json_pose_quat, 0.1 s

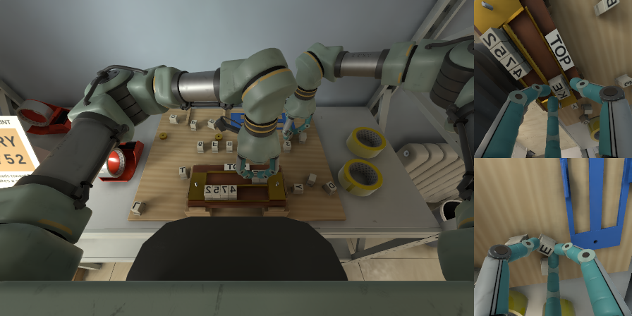R 569 -194 933, 0 0 -100, 74 -67 0, 19, tips 0 -32 147, 9 5 146, -8 5 146. L 350 -47 1019, -3 -2 -100, 100 -1 -3, 28, tips 0 39 147, 11 -7 147, -12 -7 147. Base. Head 0 54. Camera 100 -2 1423, 58 0 -81, 0 -100 0
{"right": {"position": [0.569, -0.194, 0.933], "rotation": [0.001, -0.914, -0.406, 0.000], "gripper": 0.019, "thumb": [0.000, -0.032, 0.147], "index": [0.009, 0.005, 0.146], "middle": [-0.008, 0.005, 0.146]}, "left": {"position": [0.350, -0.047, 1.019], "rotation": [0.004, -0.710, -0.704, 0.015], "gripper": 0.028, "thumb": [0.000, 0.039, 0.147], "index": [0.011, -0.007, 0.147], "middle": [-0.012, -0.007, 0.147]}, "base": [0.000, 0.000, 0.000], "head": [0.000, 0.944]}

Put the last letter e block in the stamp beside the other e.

{"right": {"position": [0.569, -0.193, 0.946], "gripper": 0.004, "thumb": [0.000, -0.024, 0.145], "index": [0.005, 0.001, 0.144], "middle": [-0.003, 0.000, 0.143]}, "left": {"position": [0.393, -0.011, 1.028], "rotation": [0.004, -0.718, -0.696, 0.014], "thumb": [0.000, 0.040, 0.146]}}
